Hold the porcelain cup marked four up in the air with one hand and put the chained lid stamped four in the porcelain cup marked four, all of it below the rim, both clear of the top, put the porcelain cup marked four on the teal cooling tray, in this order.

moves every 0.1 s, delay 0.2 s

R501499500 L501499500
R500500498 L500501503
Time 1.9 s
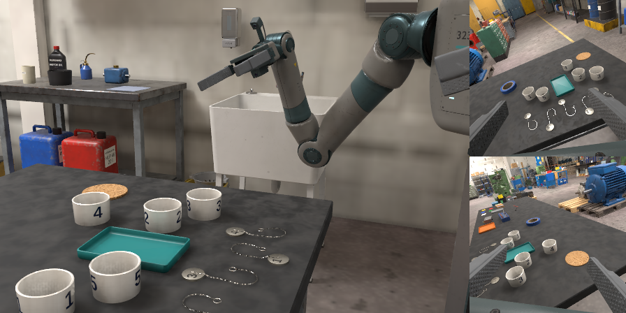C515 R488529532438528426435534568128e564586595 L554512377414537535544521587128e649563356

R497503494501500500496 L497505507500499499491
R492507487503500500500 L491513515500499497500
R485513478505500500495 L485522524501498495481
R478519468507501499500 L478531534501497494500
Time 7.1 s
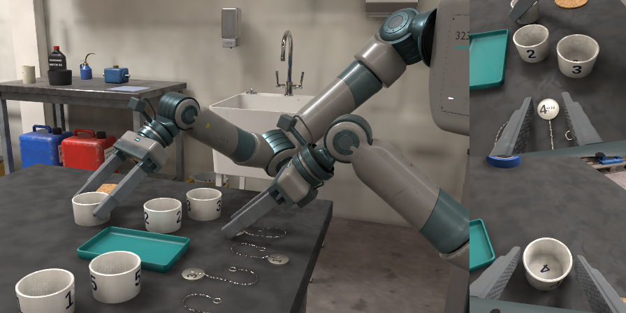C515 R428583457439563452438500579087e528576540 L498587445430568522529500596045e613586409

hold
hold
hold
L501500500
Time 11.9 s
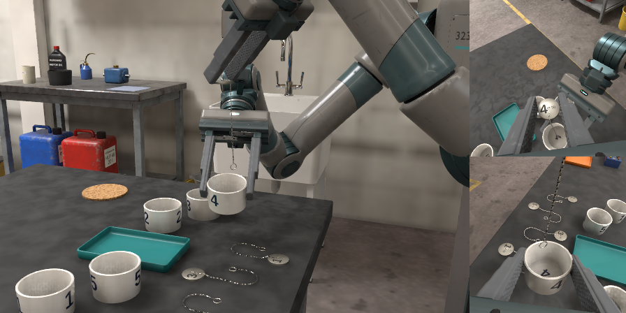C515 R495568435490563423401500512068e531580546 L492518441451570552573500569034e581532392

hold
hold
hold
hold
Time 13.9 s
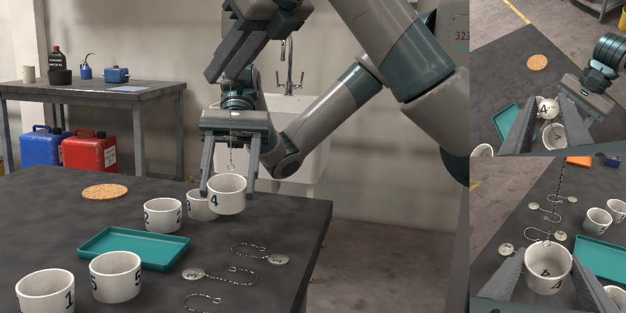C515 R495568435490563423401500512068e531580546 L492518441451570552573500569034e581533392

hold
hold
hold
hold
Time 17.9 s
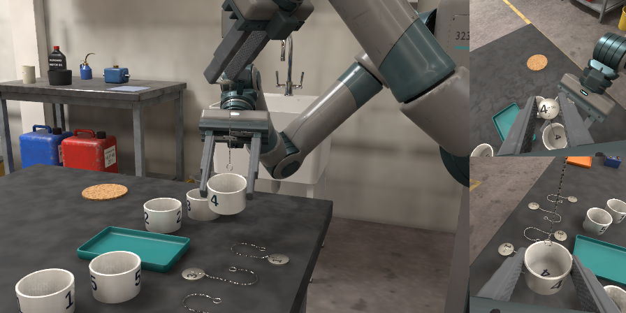C515 R495568435490563423401500512068e531580546 L492518441451570552573500569034e581533392

hold
hold
hold
hold
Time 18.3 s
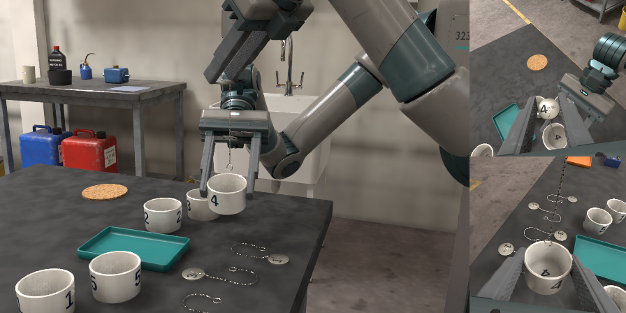C515 R495568435490563423401500512068e531580546 L492518441451570552573500569034e581533392

hold
hold
hold
hold
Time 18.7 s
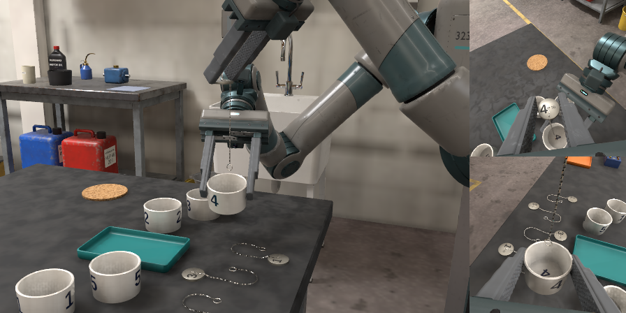C515 R495568435490563423401500512068e531580546 L492518441451570552573500569034e581533392

hold
hold
hold
hold
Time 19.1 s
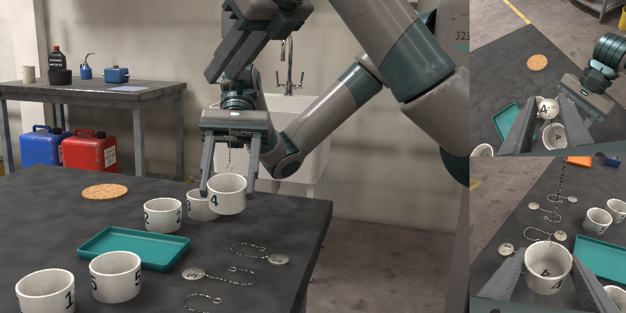C515 R495568435490563423401500512068e531580546 L492518441451570552573500569034e581533392

hold
hold
hold
hold
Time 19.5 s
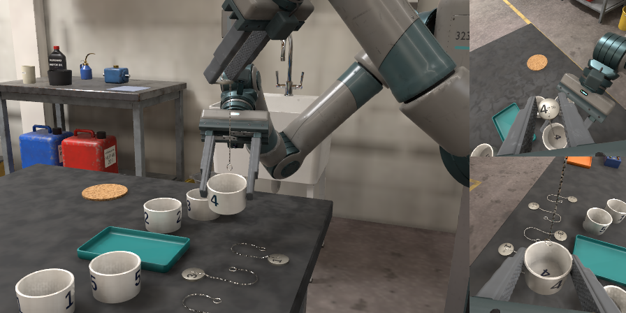C515 R495568435490563423401500512068e531580546 L492518441451570552573500569034e581533392

hold
hold
hold
hold
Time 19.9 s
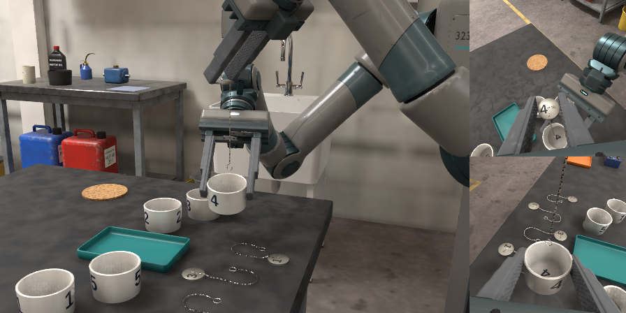C515 R495568435490563423401500512068e531580546 L492518441451570552573500569034e581533392

hold
hold
hold
hold
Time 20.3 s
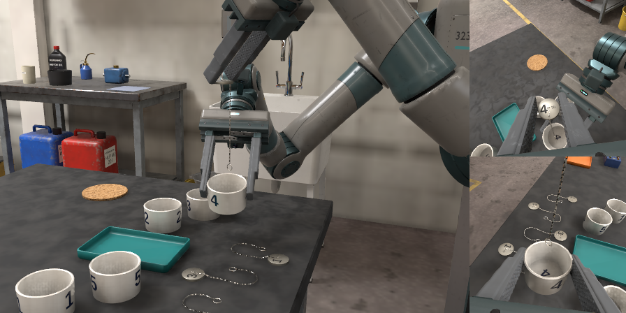C515 R495568435490563423401500512068e531580546 L492518441451570552573500569034e581533392

hold
R502497500499500500500 L502502500
R502495500498500500500 L502506500
R502492499497500500500 L502515499
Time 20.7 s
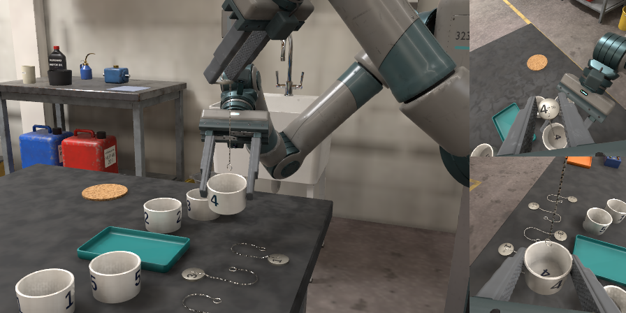C515 R495568435490563423401500512068e531580546 L492518441451570552573500569034e581533392

R501489499495500500500 L502522499
R501485498493500501500 L503530498
R501482499492500501500 L504535497
R501481499491500501500 L505537497
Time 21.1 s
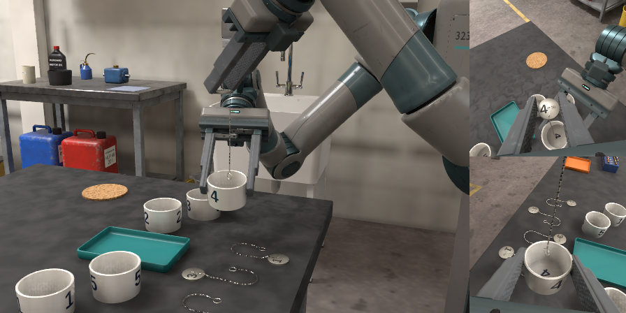C515 R495566435490560420401500512068e531580546 L492524441451570552573500569034e582535391

R501480499491500501500 L505537496500501500500e513527501
R502482498492500501500 L506536496
R502483498492500501500 L505534496
R502488499 L505528496
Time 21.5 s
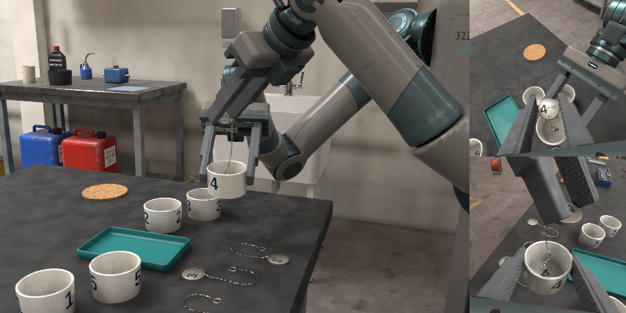C515 R495560435490552415401500512068e533581547 L493536440451570552573500568034e587544391

R501492499496500501500 L504522497
R501495500 L503516498
L502513499
L502512500
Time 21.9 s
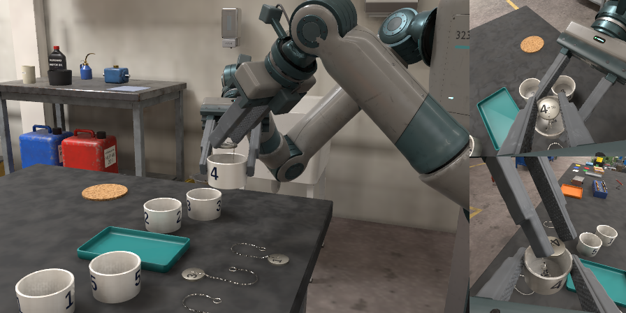C515 R495556434489546412401500512068e534582548 L494546439452570552573500568034e591552390

L502511500
L502510500
L502508499
L501505499
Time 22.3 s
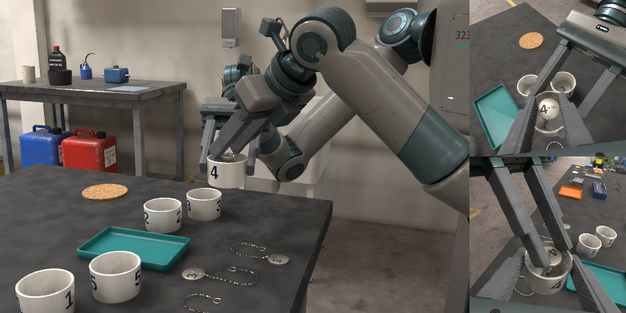C515 R495556434489546412401500512068e535582548 L494550439452571552573500568034e592554390

hold
L501500500
hold
hold
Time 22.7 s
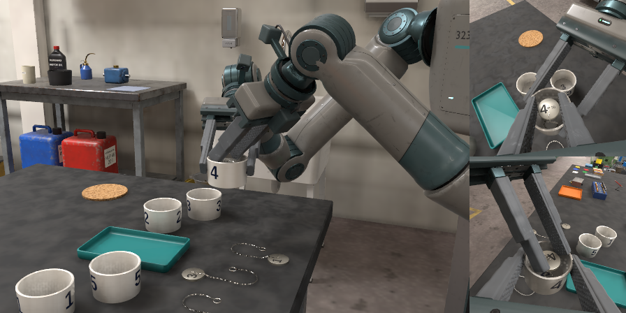C515 R495556434489546412401500512068e535582548 L494552439452571552573500568034e593555390

hold
hold
hold
hold
